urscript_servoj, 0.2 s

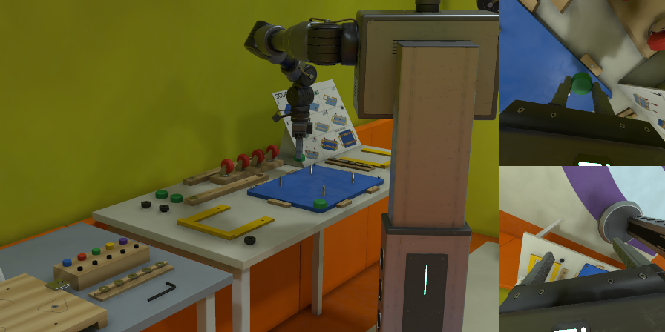R joints 128 34 -125 121 -65 20 -102, 461 -259 343, 0 0 -100, -100 -5 0, 110. L joints 89 33 -124 82 -56 4 47, 555 325 81, -1 0 -100, 100 -6 -1, 39. Torso joints 855. Base. Camera -1859 338 727, 96 7 -28, 7 -100 0
servoj([2.2296, 0.5980, -2.1788, 2.1046, -1.1282, 0.3547, -1.7722]) # right
rq_move(0) # right
servoj([1.5475, 0.5748, -2.1574, 1.4299, -0.9799, 0.0642, 0.8143]) # left
rq_move(165) # left
set_torso([0.855])
set_base([0.000, 0.000, 0.0000])

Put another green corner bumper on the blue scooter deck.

servoj([2.2302, 0.5978, -2.1781, 2.1059, -1.1281, 0.3553, -1.7705]) # right
servoj([1.5271, 0.4295, -2.1819, 1.2577, -0.9574, 0.1434, 0.6100]) # left
rq_move(189) # left
set_base([0.000, 0.000, 0.0003])
